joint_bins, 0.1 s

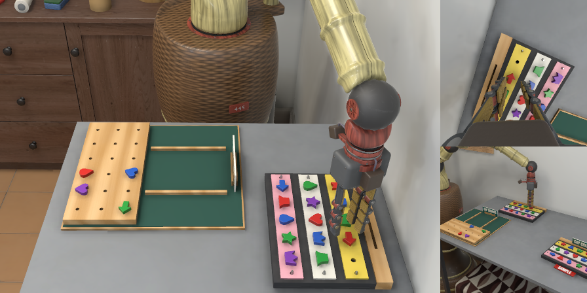R joints 1 45 20 56 0 59 -5, 793 -18 72, 0 -1 -100, 7 -100 1, 35. Torso joints 268. Base. Camera 1393 -511 871, -72 28 -64, 35 94 1

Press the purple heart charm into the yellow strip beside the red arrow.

133 122 131 134 128 126 124 67 128 128 128 128
